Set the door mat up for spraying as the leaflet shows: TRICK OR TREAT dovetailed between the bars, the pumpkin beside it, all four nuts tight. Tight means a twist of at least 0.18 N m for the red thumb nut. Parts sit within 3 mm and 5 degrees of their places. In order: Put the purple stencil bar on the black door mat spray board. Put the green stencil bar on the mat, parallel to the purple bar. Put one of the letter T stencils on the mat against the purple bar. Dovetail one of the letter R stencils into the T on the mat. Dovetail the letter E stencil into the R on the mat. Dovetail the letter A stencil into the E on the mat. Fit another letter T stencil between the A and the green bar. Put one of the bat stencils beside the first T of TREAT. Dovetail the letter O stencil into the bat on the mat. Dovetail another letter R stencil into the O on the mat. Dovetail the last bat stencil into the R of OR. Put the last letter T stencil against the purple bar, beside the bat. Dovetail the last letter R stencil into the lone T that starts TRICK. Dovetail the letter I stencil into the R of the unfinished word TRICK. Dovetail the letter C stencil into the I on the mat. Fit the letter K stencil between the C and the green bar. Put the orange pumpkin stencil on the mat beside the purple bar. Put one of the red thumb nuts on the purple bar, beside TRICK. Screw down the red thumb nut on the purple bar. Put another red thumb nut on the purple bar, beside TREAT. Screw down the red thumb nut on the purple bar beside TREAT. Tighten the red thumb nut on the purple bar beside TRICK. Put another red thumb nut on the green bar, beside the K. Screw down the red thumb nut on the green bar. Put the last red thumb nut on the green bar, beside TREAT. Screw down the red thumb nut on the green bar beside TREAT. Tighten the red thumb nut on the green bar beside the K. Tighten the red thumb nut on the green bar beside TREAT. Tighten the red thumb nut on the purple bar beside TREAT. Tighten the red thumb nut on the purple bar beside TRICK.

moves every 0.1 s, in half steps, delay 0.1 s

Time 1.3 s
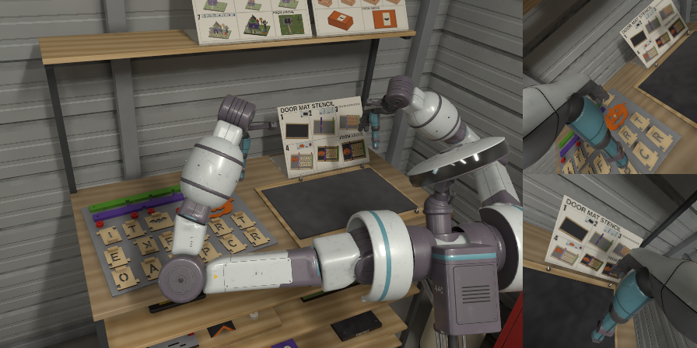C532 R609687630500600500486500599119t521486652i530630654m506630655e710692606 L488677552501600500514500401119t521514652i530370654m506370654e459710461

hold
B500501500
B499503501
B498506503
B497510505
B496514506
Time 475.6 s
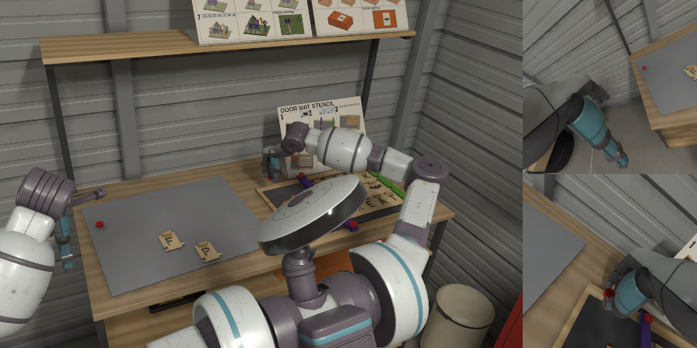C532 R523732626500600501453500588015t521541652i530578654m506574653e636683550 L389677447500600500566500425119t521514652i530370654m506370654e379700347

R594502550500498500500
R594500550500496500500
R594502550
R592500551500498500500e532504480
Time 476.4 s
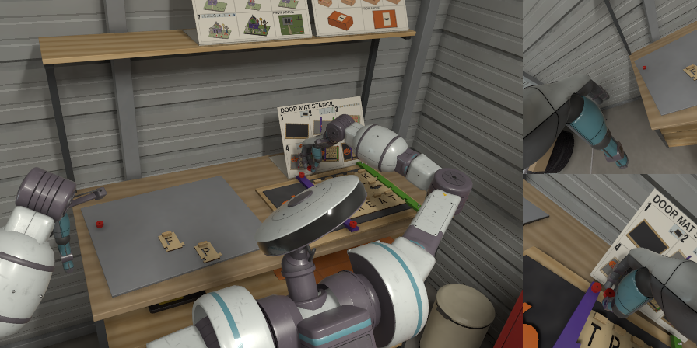C532 R564733648500600500449500586015t521541652i531578654m506574653e652687541 L389677447500600500566500425119t521514652i530370654m506370654e379700347

R594500550e510500494
R592500551500498500500e503502498
R592500551500498500500e500504500
R592502551e494504506
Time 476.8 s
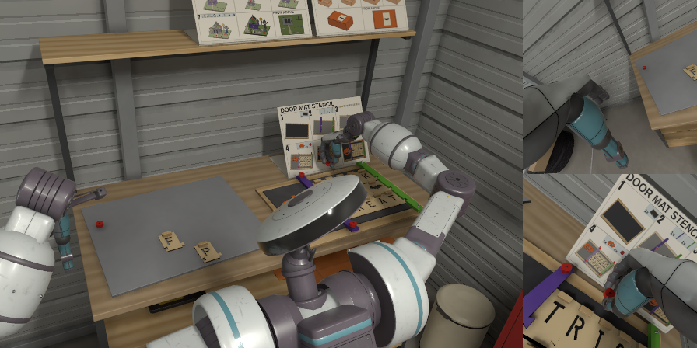C532 R585733659500600500447500585015t521541652i531578654m506574653e655688539 L389677447500600500566500425119t521514652i530370654m506370654e379700347

R592500551502498499500e488504512
R592498551502496499500e482504513
R592500551e475502517
R591502550502498499500e466500525
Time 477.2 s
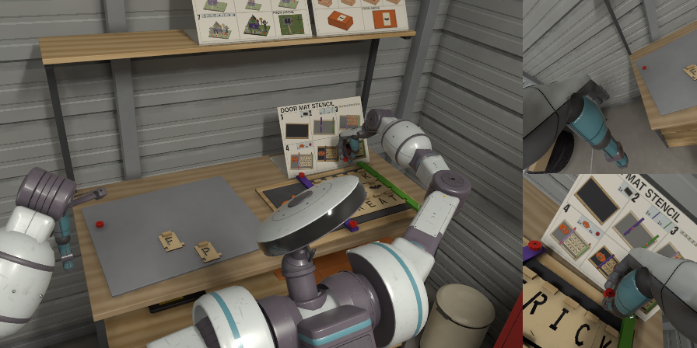C532 R605733670500600501445500584015t521541652i531578654m506574653e652689541 L389677447500600500566500425119t521514652i530370654m506370654e379700347

R588504547
R578506544501498497500
R551516530
R523524514
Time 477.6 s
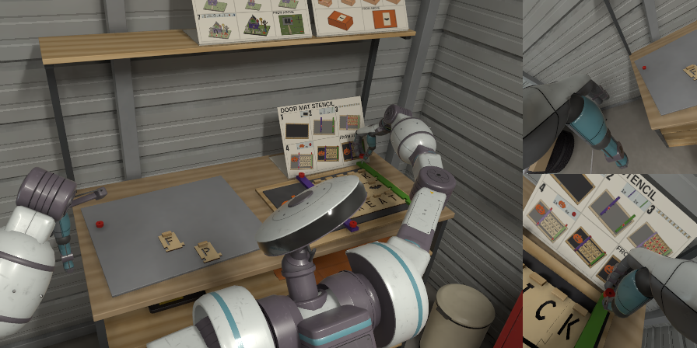C532 R623734679500600501444500583015t521541652i531578654m506574653e642690547 L389677447500600500566500425119t521514652i530370654m506370654e379700347

R506516506
R503506501
R499500498500500500500
hold
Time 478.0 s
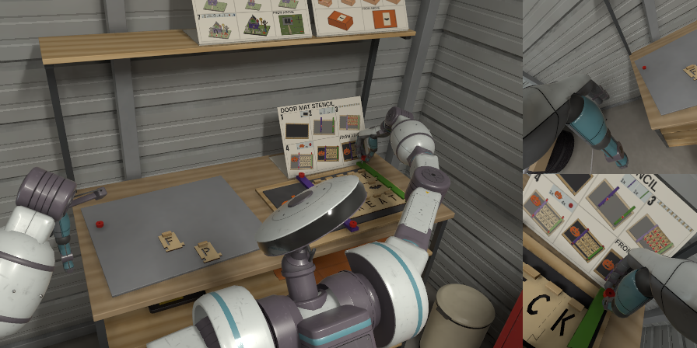C532 R625737680501600501444500583015t521541652i531578654m506574653e639691549 L389677447500600500566500425119t521514652i530370654m506370654e379700347

R498500501t505520494i499483494
R496502509500496500500
R492502514500494500500
R492504510500496500500
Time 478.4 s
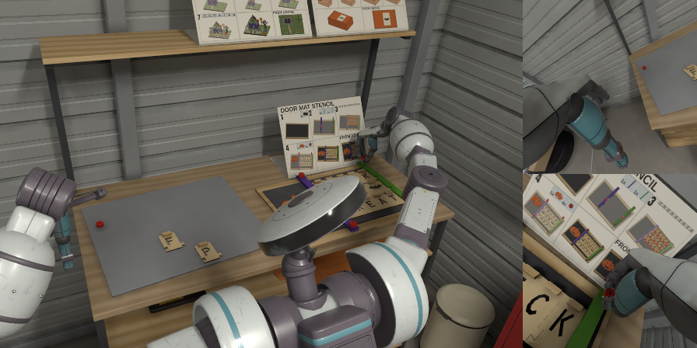C532 R624737681500600501442500582014t523541653i531578654m506574653e637691550 L389677447500600500566500425119t521514652i530370654m506370654e379700347

Rt502517494i499484494
Rt501512496i499487496m500499499
hold
Ri499488496
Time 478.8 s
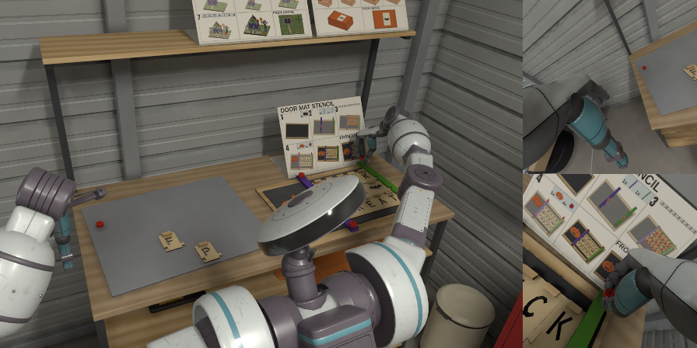C532 R624737682501600501441500581015t523540653i530578654m506573652e634691552 L389677447500600500566500425119t521514652i530370654m506370654e379700347

R498500501
hold
R500502500
R500504500
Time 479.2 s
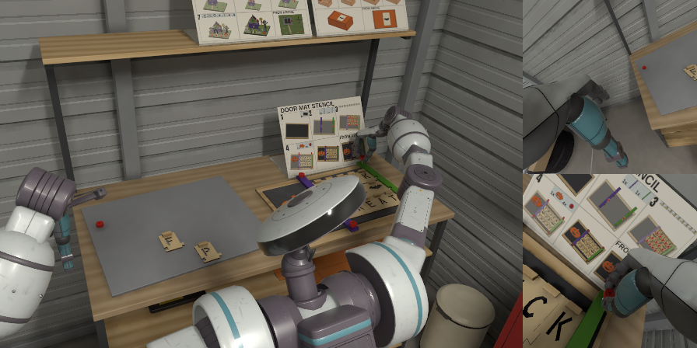C532 R624737682501600501441500581015t522540653i530578654m506574652e634691552 L389677447500600500566500425119t521514652i530370654m506370654e379700347

R500506500
R500506500
R500508500
R500510500
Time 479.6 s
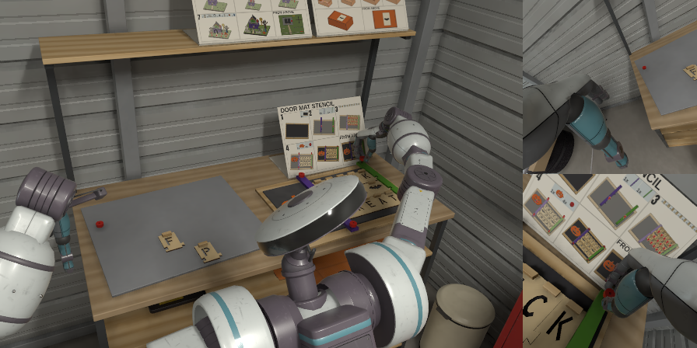C532 R624738682501600501441500581015t522540653i530578654m506574652e634692552 L389677447500600500566500425119t521514652i530370654m506370654e379700347

R500510500
R500510500
R500510500
R500510500
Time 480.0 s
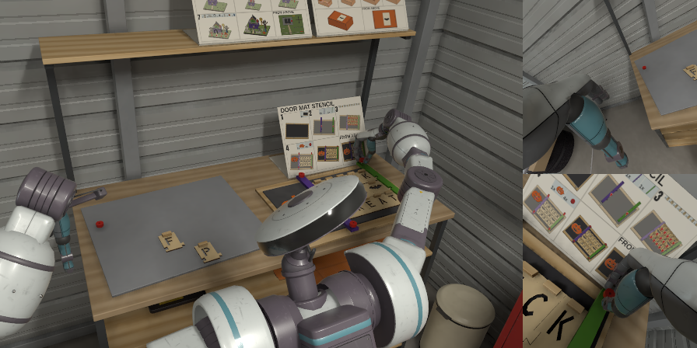C532 R624741682501600501441500581015t522540653i530578654m506574652e635693551 L389677447500600500566500425119t521514652i530370654m506370654e379700347

Rt502516495i499487496
R500500500t502519494i499485495m501498499
Rt503520494i499484495
Rt503521493i500483494m500496499
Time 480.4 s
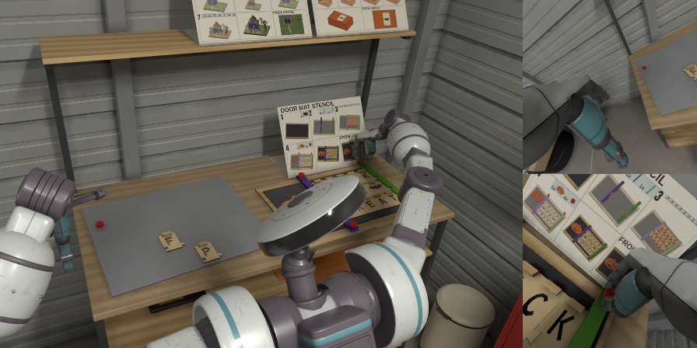C532 R624741682501600501441500581015t522540652i529578654m506574652e635693551 L389677447500600500566500425119t521514652i530370654m506370654e379700347

hold
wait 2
R498502501500514500500
R498502501500528500500
R500500500500534500500
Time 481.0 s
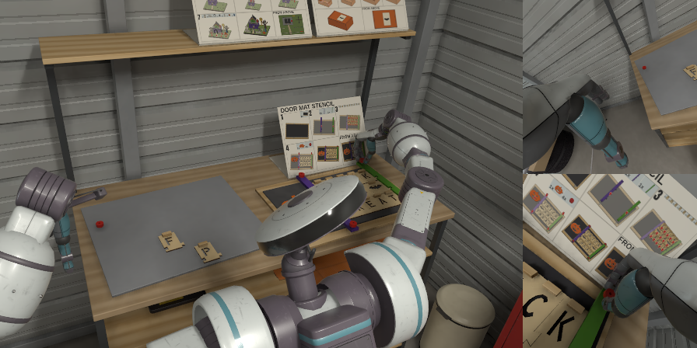C532 R624741682501600501447500585015t522540652i530577654m505573652e639693549 L389677447500600500566500425119t521514652i530370654m506370654e379700347

R500502500500536500500
R500502500501536502500
R500500500501534502500
R500500500502534499500
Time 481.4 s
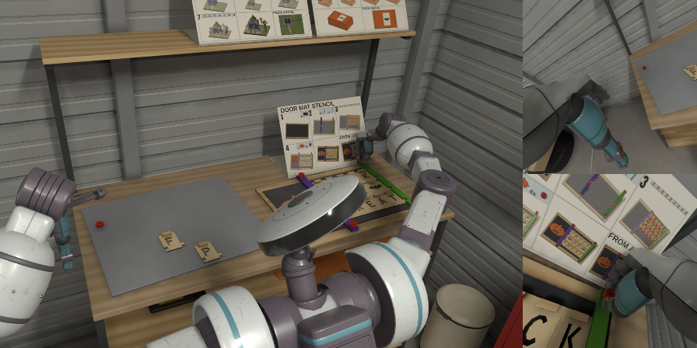C532 R623741682500600500469500595015t521540652i530577654m505573652e645692546 L389677447500600500566500425119t521514652i530370654m506370654e379700347

R500502500502532499500t502517495i499487496m501498499e515488491
R500500500500520500500t501506499i500496499m500499500
Rt500499500i500501500m500501500
hold
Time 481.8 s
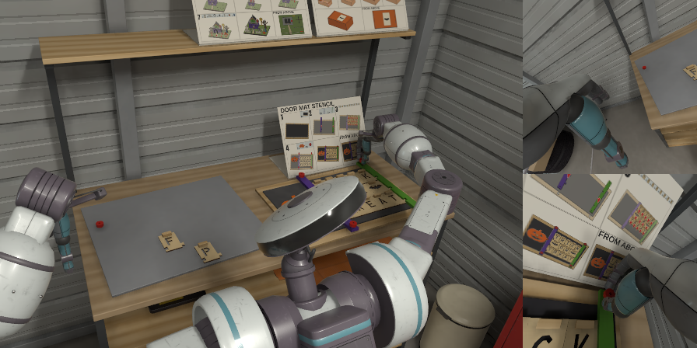C532 R623741682500600501489499599015t521540653i530578654m506574653e647691544 L389677447500600500566500425119t521514652i530370654m506370654e379700347

Rt500499500i500501500m500501500
Rm500501500
Rt500497500i500503500m500503500
Rt500496500i500504500m500504500
hold
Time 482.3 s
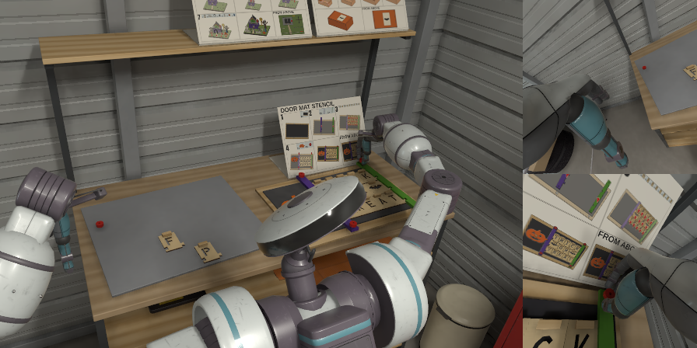C532 R623741682500600501490499599022t521537653i530581654m506576653e647690544 L389677447500600500566500425119t521514652i530370654m506370654e379700347

Rm500504501
R498500501t500498500m500504501
R496498500490500499500m500504501
R493496500482500497500m500503501
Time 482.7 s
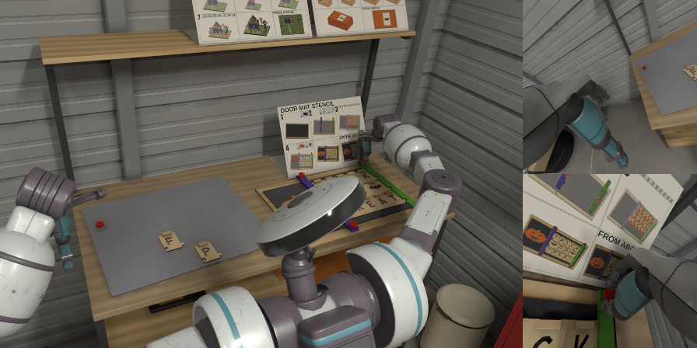C532 R623741682501600500490500599028t521533653i530584654m505581654e647691544 L389677447500600500566500425119t521514652i530370654m506370654e379700347

R493496500487500498500
hold
hold
hold
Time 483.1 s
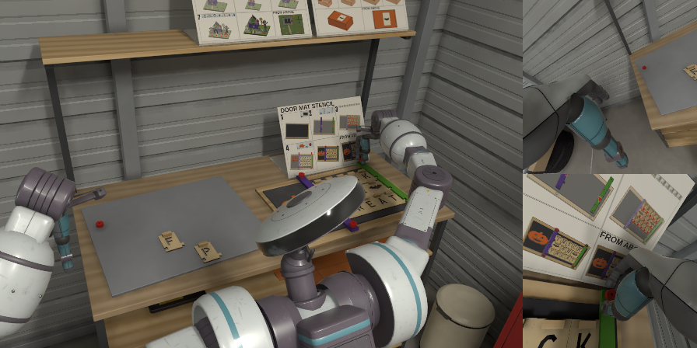C532 R622740682501600492490508599030t521533653i530584654m505583654e641689548 L389677447500600500566500425119t521514652i530370654m506370654e379700347

hold
R498500501499500498500
R504500500
R517498497
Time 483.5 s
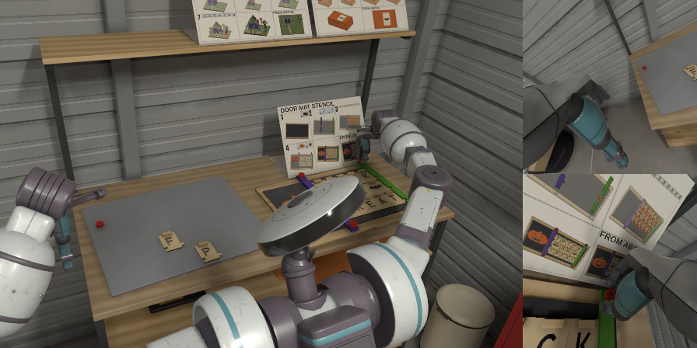C532 R622740682502600492490508599030t521533653i530584654m505583654e641689548 L389677447500600500566500425119t521514652i530370654m506370654e379700347

R528500492498500501500
R531500490
R529500487
R526500477i499495499
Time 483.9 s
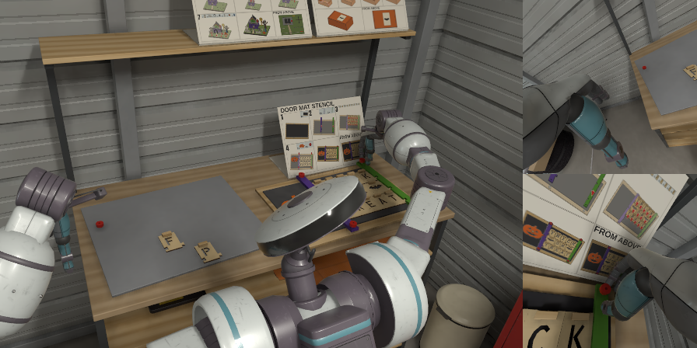C532 R627740680501600491489509599033t521533653i531588655m505583654e642690547 L389677447500600500566500425119t521514652i530370654m506370654e379700347

R515500467i499493499
R502500461i499491499
R486500466i500490499e535494474
R475500475
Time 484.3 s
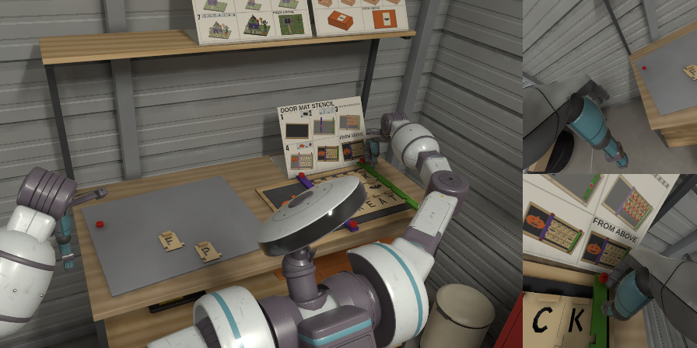C532 R631740674501600492490508599031t521533653i529584655m505583654e651690542 L389677447500600500566500425119t521514652i530370654m506370654e379700347

R470500486
R471504494i501501500
R471502499i501503500
R470502497i500504500
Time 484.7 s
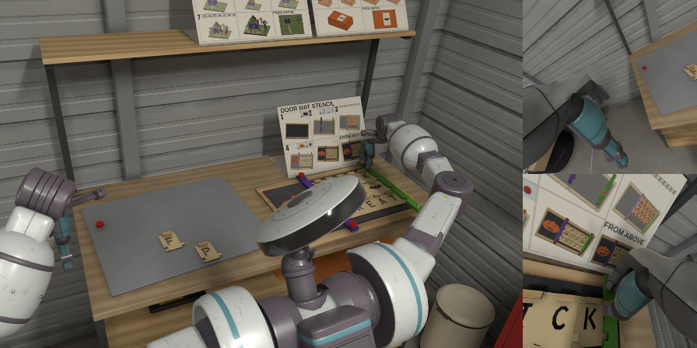C532 R625740671502600491490509599028t521532653i530580654m505582654e654689540 L389677447500600500566500425119t521514652i530370654m506370654e379700347

R464502499500498500500i500503501m501502501
R457504503m502503501
R463508516m502506502
R475510527m501507503
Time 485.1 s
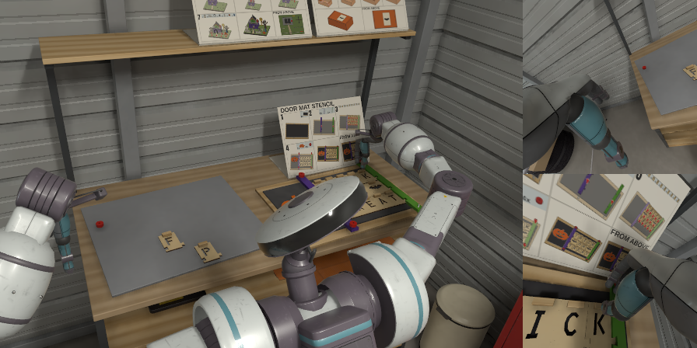C532 R618739671502600492490508599028t521533653i530583655m506579653e653689540 L389677446500600500566500425119t521514652i530370654m506370654e379700347

R489508532m501508503
R502506534m500508502
R513502529
R521500520
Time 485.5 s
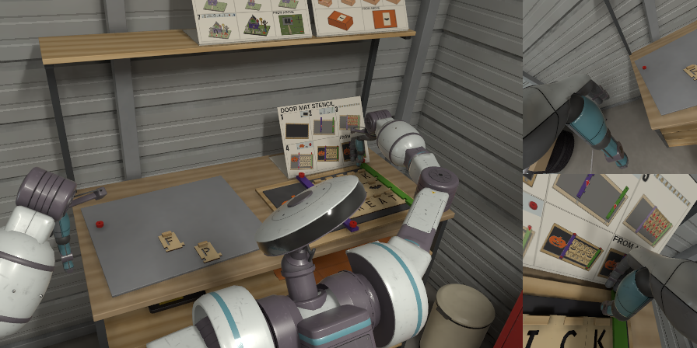C532 R616740678501600491489509599032t521533653i530583655m507587655e645689546 L389677447500600500566500425119t521514652i530370654m506370654e379700347

R528498511m499499500e491496505
R529498506m499497499e501494497
R530500503m499495499
R528500504m500495499
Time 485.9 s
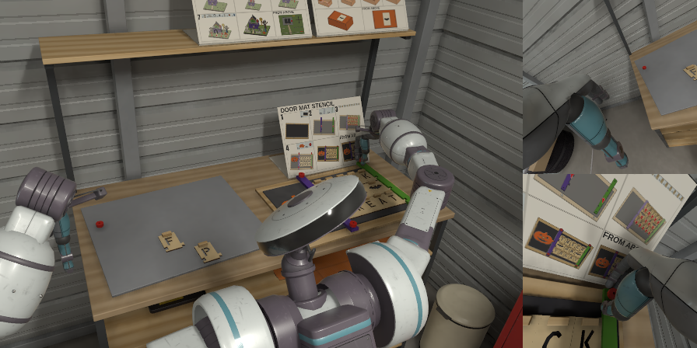C532 R622740680502600491489509599032t521533653i530583655m506587655e642689547 L389677447500600500566500425119t521514652i530370654m506370654e379700347

R527500502
R531500497
R532500487i499497499
R526500477
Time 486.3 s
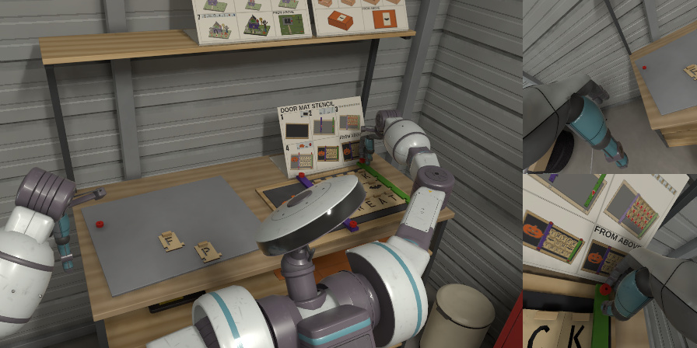C532 R627740680502600492489509599033t521533653i530588656m506583655e642689547 L389677447500600500566500425119t521514652i530370654m506370654e379700347

R515500467i499493498m500501500
R500500462i500492498
R486498466i501492498
R473498475i501494499
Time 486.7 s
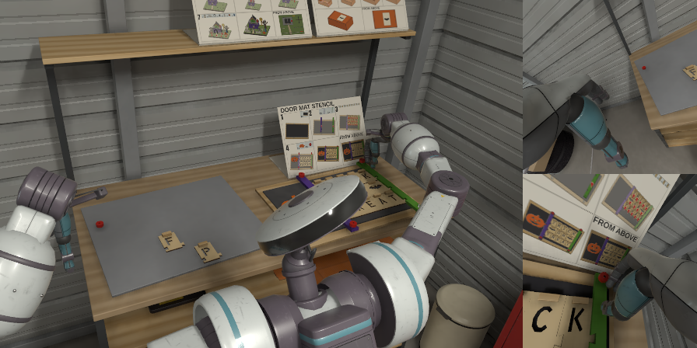C532 R631740674502600492490508599031t521532653i529583654m506584655e651690542 L389677447500600500566500425119t521514652i530370654m506370654e379700347

R467500485
R469502495i501501501e496492505
R471502499i500504501
R469502495i500505501
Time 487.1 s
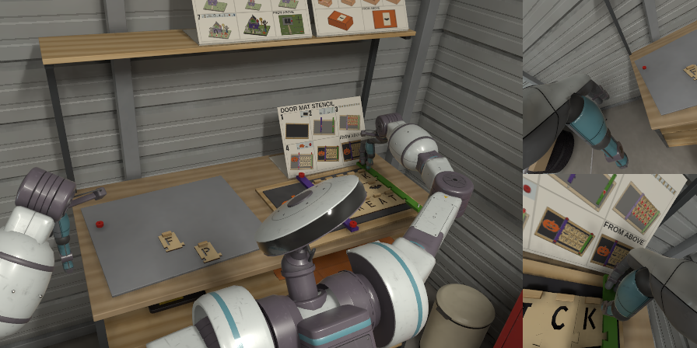C532 R625740671502600492490508599029t521532653i530580654m505584654e654689540 L389677447500600500566500425119t521514652i530370654m506370654e379700347

R465504496m501500500
R460506503
R464508517m501504501
R475508527m501507502
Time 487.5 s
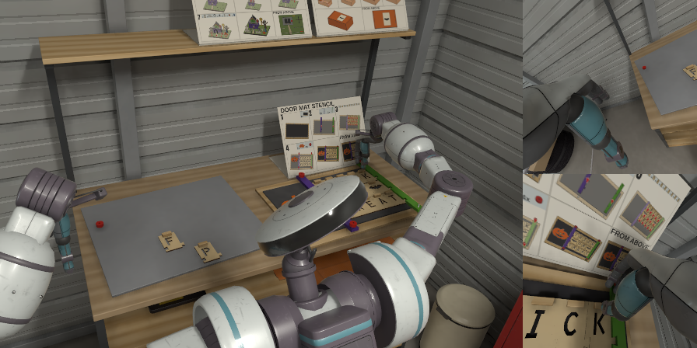C532 R618739671502600492490508599028t521533653i530584654m506579652e653689540 L389677446500600500566500425119t521514652i530370654m506370654e379700347

R488508533m501508503
R501506532m500508503
R513504529m499506502
R522500521m499503501
